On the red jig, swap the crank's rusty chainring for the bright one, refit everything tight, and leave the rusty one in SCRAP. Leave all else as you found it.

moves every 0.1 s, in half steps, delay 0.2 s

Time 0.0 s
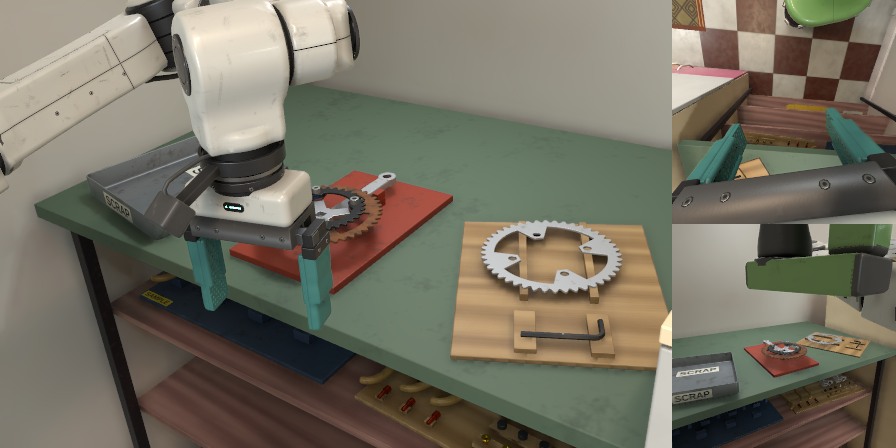C529 R477594389501600500408500539094e452547467

hold
R500496500
R500484500e500486500
R500470500e500468500
R499456498e500456500
R500448500e499452498
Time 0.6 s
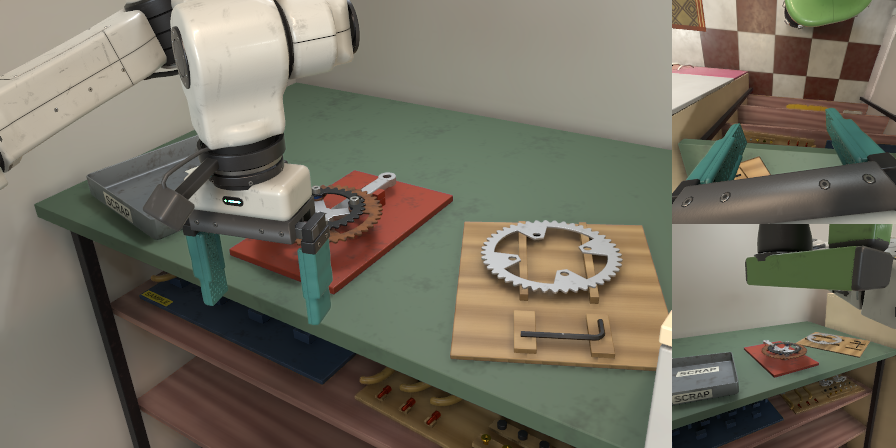C529 R477592389500600500408500539094e452546467

R500448500e499454498
R500456500e500458500
R500458500e500460500
R500462500e500462500
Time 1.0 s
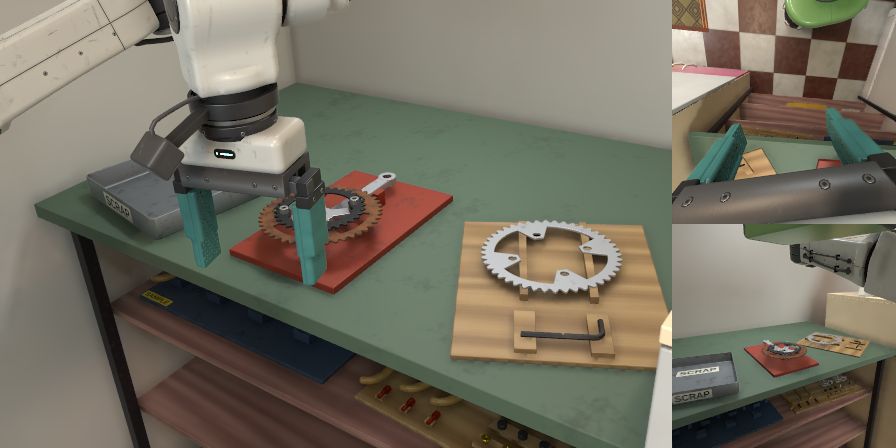C529 R477582389500600500408500539094e452536467

R500462500e500462500
R500460500e500460500
R500460500e500460500
R500462500e500462500
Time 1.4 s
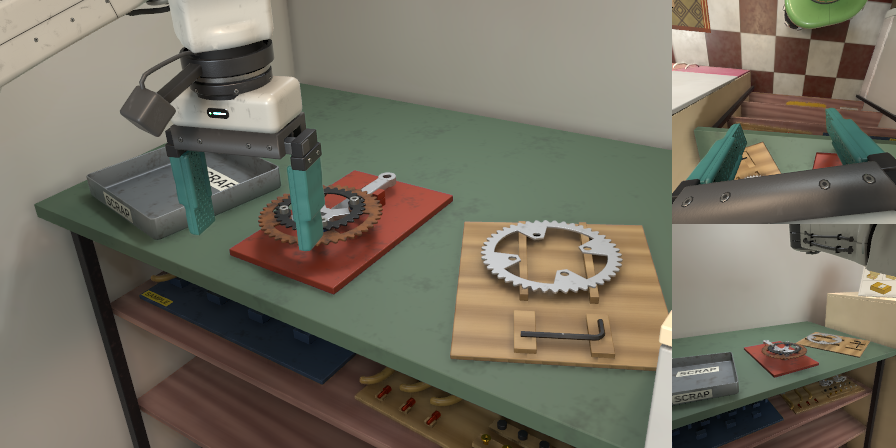C529 R477573389500600500408500539094e452528467

R500464500e500464500
R499472498e502468501
R499486498e502480501
hold
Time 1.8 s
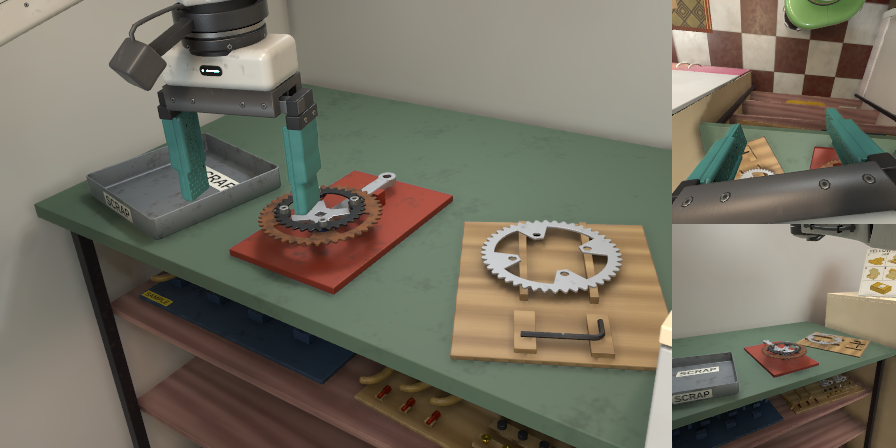C529 R477565389500600500408500539094e452519467

R498500501
hold
hold
hold
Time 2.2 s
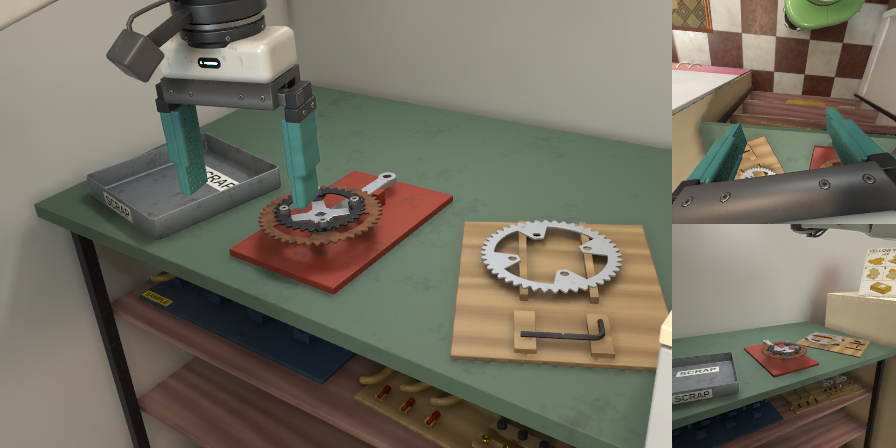C529 R477565389501600500408500539094e452517467

R504504522500502500460
R507512546500506500460
R511522572500508500460
R514526590500510500500
R511530601500512500460
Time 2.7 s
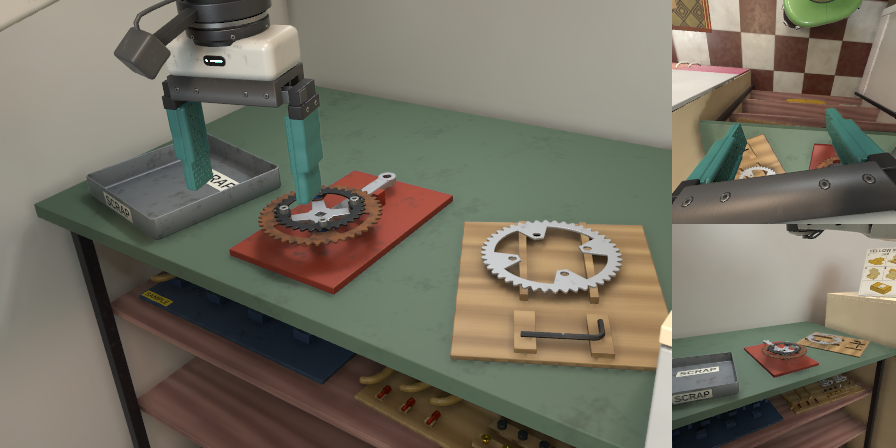C529 R478565392500600500409500540094e449519471

R505530603500512500460e423528552
R499530602500512500460
R493528602500512500463
R487528604502512499500
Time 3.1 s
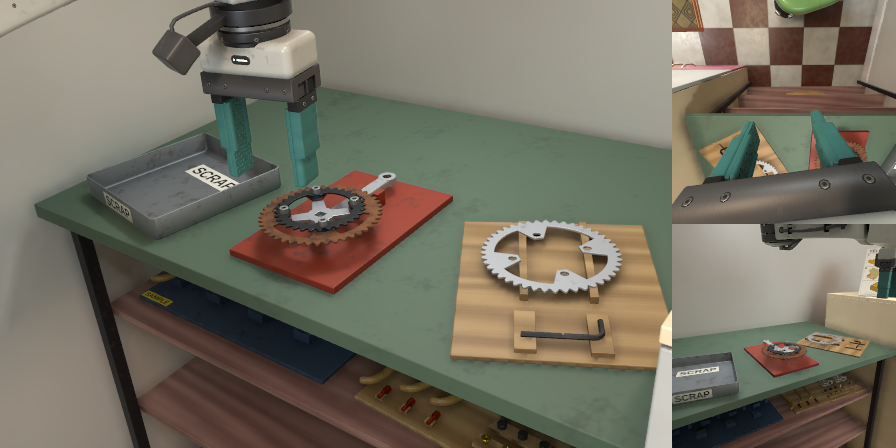C529 R480571411500600500412501548062e435526482

R480530602502512499500
R473530600500512500500e408522529
R468528597500512500500
R461526595502512499500
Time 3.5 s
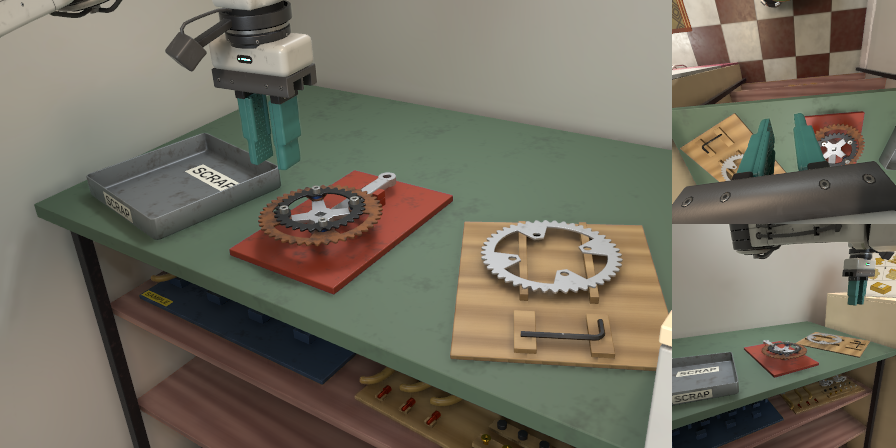C529 R478578436500600500417501556021e417533491

R454528593502510499500
R449528590500510500500
R444530587500512500500
R439528583500512500500e405516497
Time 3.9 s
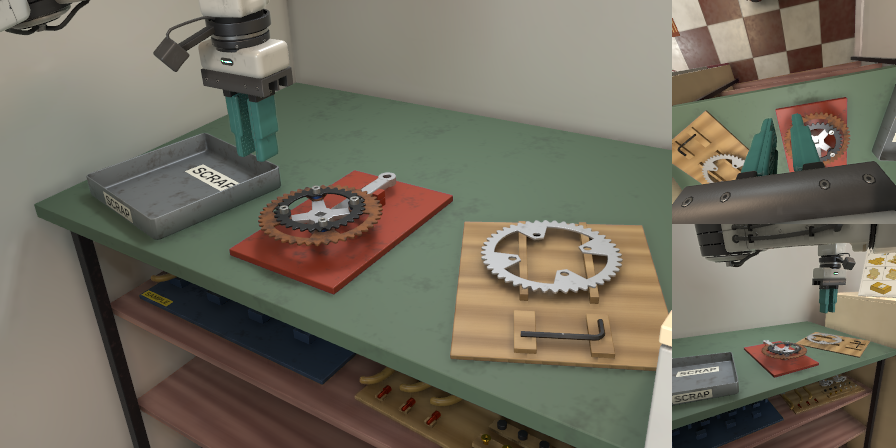C529 R470585456501600500422501563020e397538495

R431528579500512500500e404510491
R428528573501512502500
R425528570502510501500
R419528565502510499500
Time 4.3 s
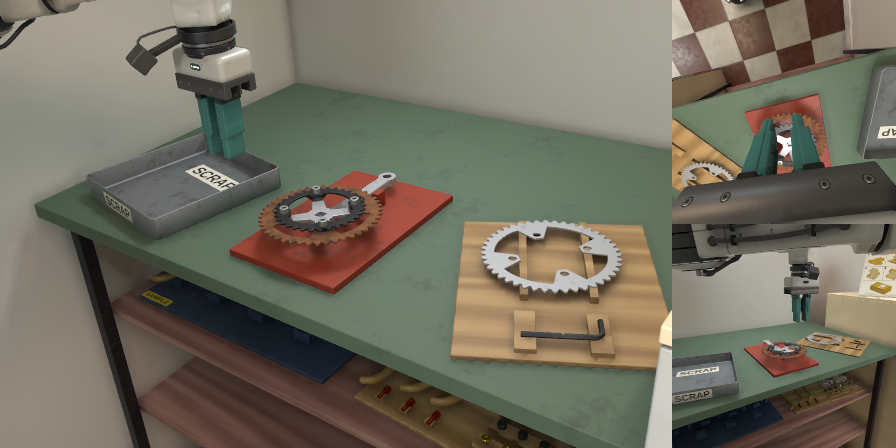C529 R459590472501600499427501568020e377542494

R416526560500512500500e406514471
R411526553500512500500e413506467
R410526549500510500500
R405528545500510500500
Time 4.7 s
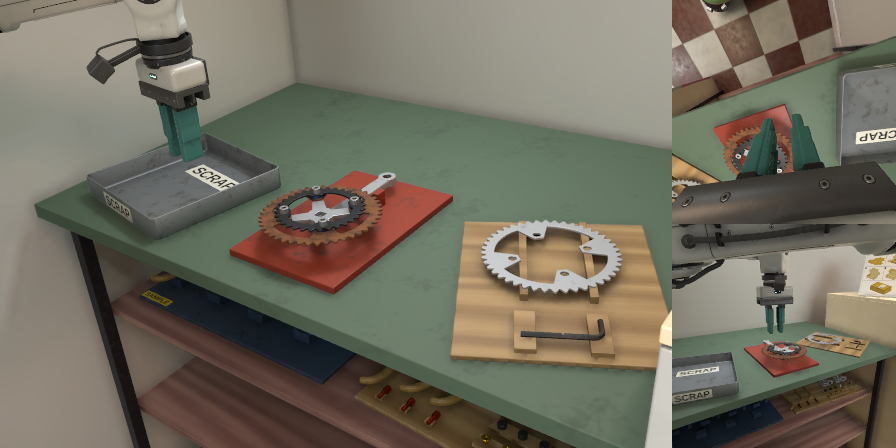C529 R440597489500600500434501575020e357546489

R403528539500512500500
R401528531501512502500e420506448
R401526525501510502500e426502447
R402526522502510499500e431504443
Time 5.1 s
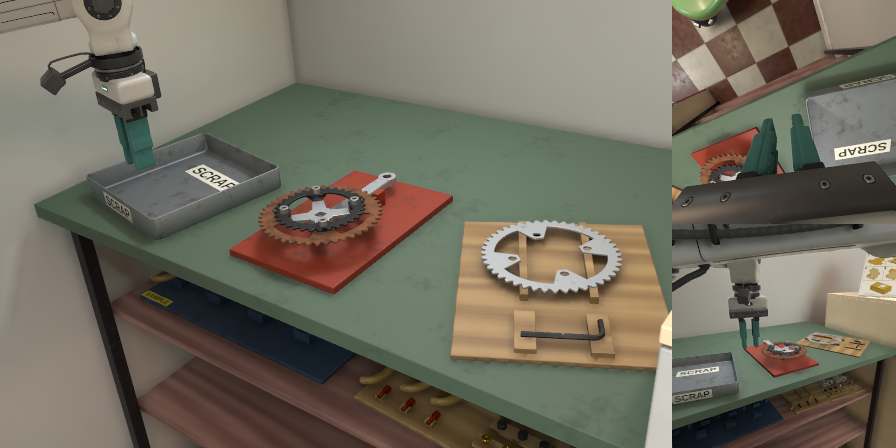C529 R423602497501600499439501579020e339549480

R408526519500510500500
R425518514500508500500
R448512509500506500500
R472506504
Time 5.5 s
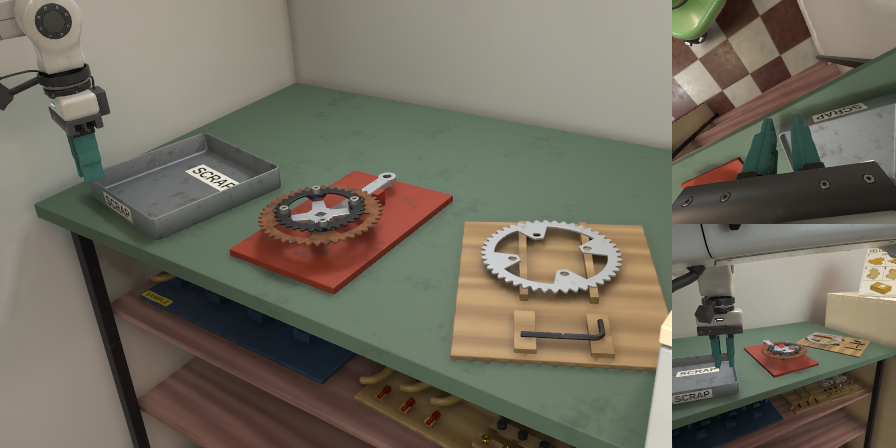C529 R402608503501600500446500584020e325550468

hold
R500500500
hold
hold
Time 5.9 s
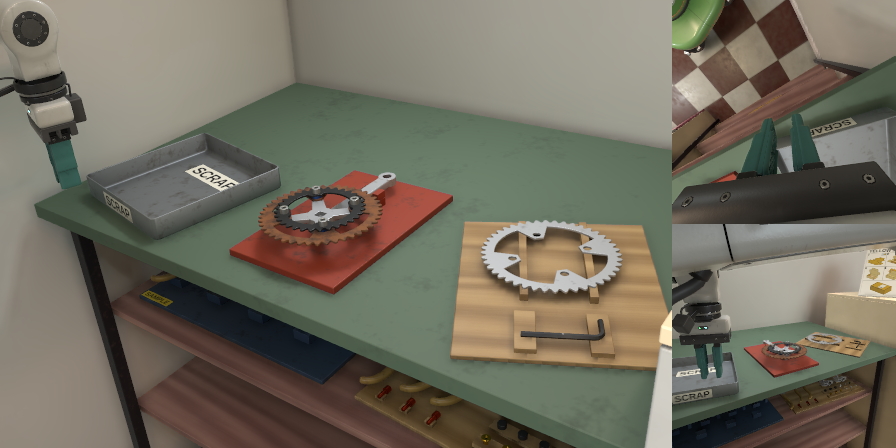C529 R392611505501600500449501586020e320551464

hold
Re503522497
hold
hold
hold
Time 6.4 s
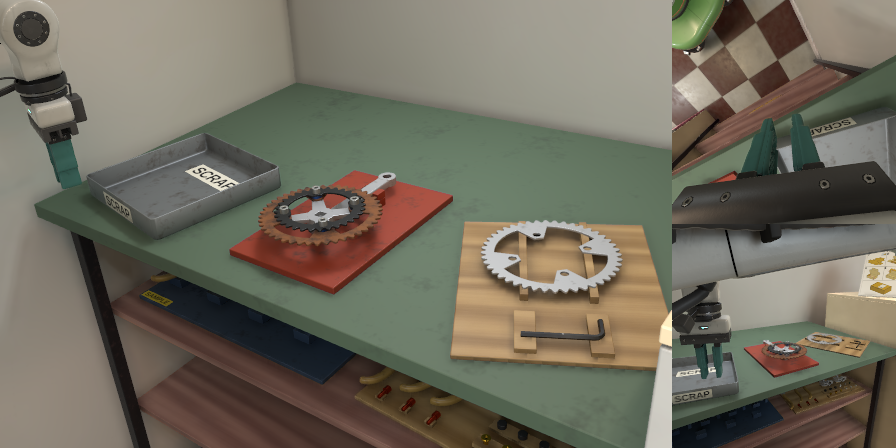C529 R392611505500600500449500586020e321553464

hold
B502501496
B507502487
B514503475
B521505464
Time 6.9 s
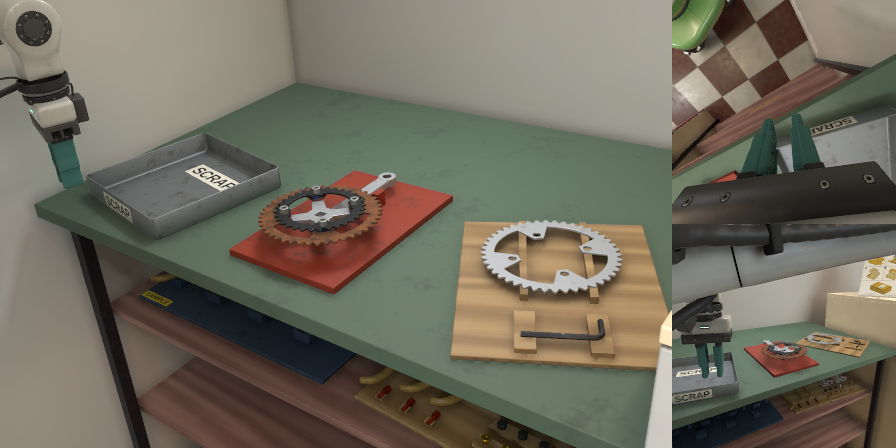C529 R393611505500600500449500586020e321554464

B526507454
B531507447
B534507441
B536508437
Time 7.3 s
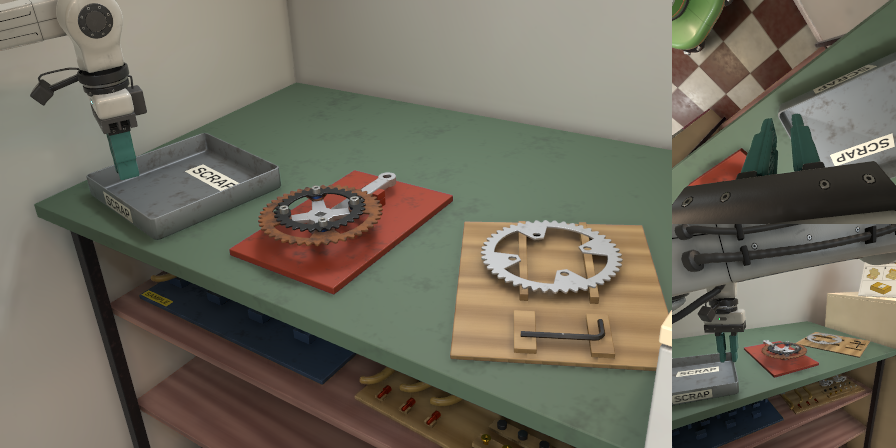C529 R413611509500600500459501591020e338554475

B537508435
B537508436
B535508439
B531507444
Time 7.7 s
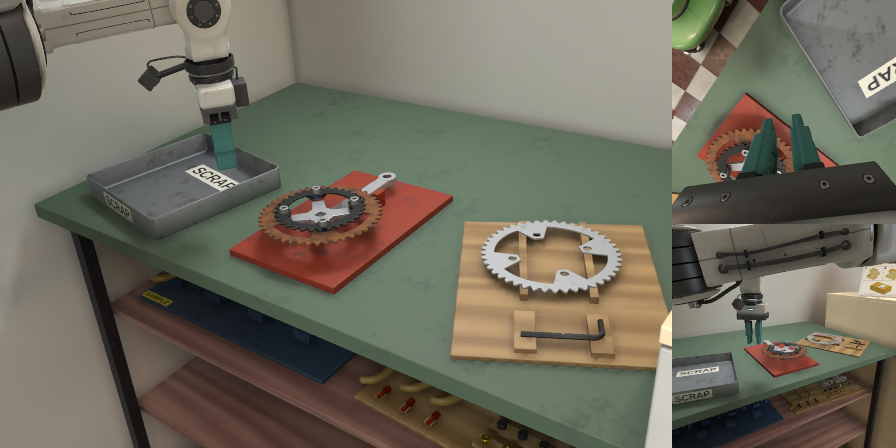C529 R456611510500600499479501598020e370554492

B526506452
B522505462
B516504472
B509503484
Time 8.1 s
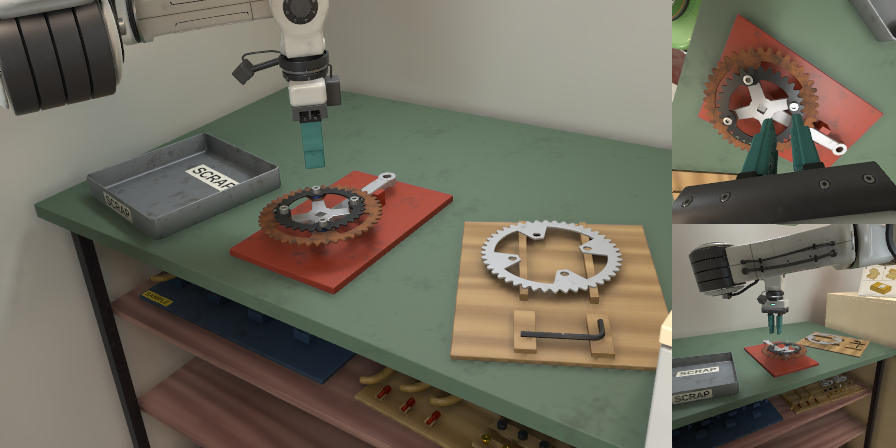C529 R487611504500600499495501600020e401554501

hold
hold
hold
hold
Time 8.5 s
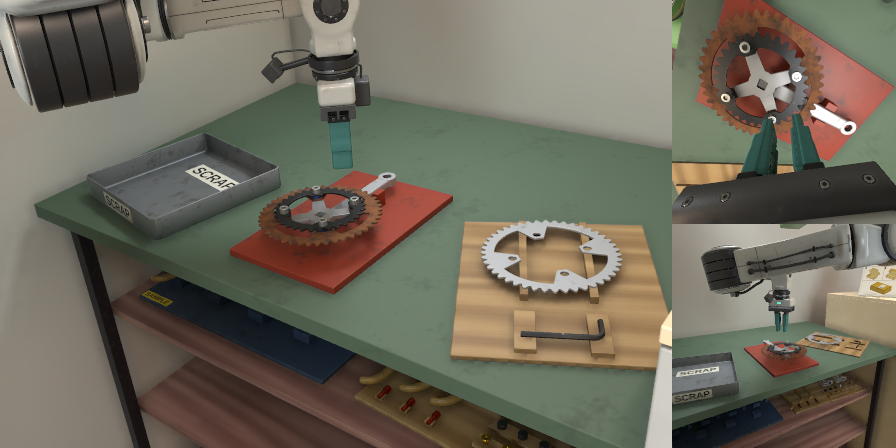C529 R494611503500600500499500600020e412554503

hold
R507516488
R514536477
R515550475
R512552478
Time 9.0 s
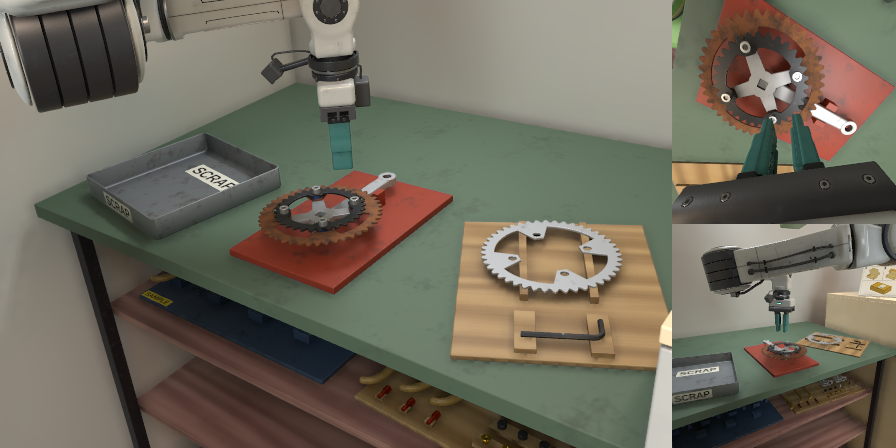C529 R495612502500600499499501600020e412555503

R506544486
R503532495
R500516500502500499500
hold
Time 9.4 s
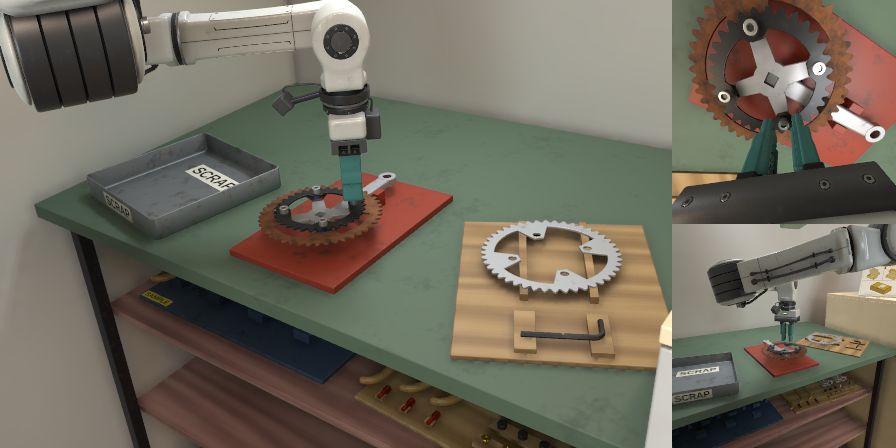C529 R497622497500600499499501600020e415561502

hold
R500498500500500500480
hold
hold
hold
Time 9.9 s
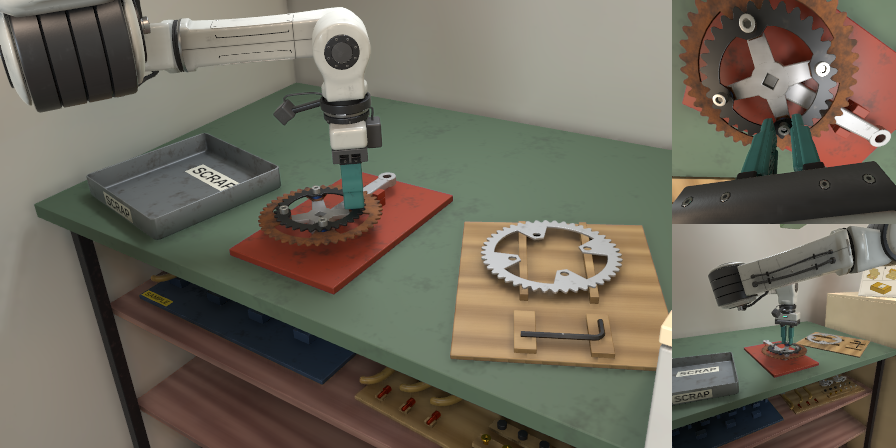C529 R497624497500600500499500600020e415562502

hold
hold
hold
hold
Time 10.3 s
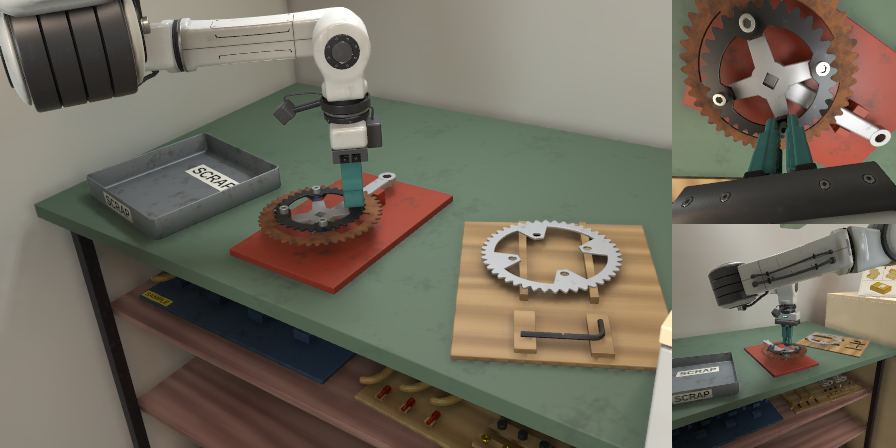C529 R497624497500600500499500600012e415562502

R500500500500454500500e501508498
R500500500500408500500
R500500500500388500500
R500500500500386500500e500534487
R500500500500386500500
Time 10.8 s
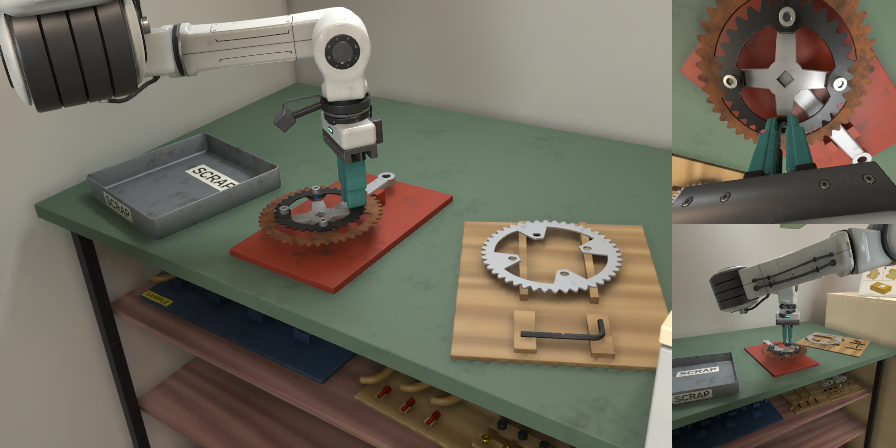C529 R498624497500600500468500595011e415565501

R500500500500386500500
R500500500500386500500e504538484
R500500500500394500510
R500500500500434500506
